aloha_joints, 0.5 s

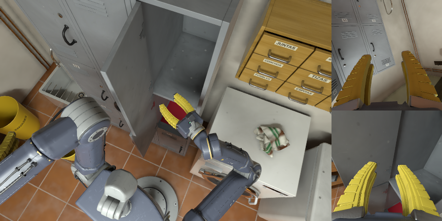R joints 76 15 -33 131 -135 77 11, 430 95 1445, 24 97 -5, 97 -24 -1, 52. L joints 160 -10 7 116 -62 -151 123, -41 395 1604, 58 71 -41, -70 69 20, 75. Camera 131 -128 2229, 31 25 -92, 60 -80 -1
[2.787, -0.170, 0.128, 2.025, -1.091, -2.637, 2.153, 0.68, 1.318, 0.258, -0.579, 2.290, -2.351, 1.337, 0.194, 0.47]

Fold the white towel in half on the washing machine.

[2.777, -0.189, -0.075, 1.831, -1.245, -2.542, 2.131, 0.60, 1.232, 0.094, -0.707, 2.174, -2.371, 1.195, 0.083, 0.46]
